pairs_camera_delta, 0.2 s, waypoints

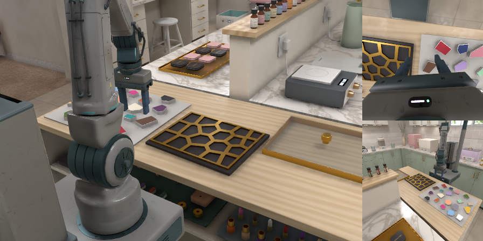R -138 -38 1135, 5 88 47, -91 -15 38, 63. Camera 609, -5 -88 -47

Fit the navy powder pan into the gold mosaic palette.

position x=-50 y=+9 z=+36 rotation rx=+0.2 ry=-1.9 rz=-0.6 grip=-5
